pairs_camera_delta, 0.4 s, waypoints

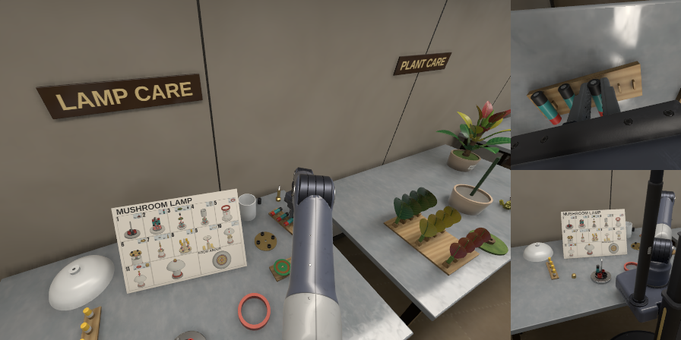R 173 220 994, -9 86 49, 62 44 -65, 17. Base. Head -25 34. Camera 776, 0 -83 -56

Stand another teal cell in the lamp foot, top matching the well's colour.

position x=-15 y=-7 z=-32 rotation rx=-2.4 ry=+5.5 rz=+7.0 grip=-17 | base forward=+0 left=+0 turn_left=+0.0
